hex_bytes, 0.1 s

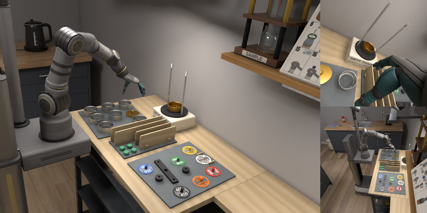R -87 627 1414, 1 100 5, 100 -1 2, 81, tips 13 -11 103, 20 87 105, 5 89 105. Base. Camera 1663, 4 44 90, 100 -8 0

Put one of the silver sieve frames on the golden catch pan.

7FE79A7EE7E182F84E000800800800800800800800800800800800800
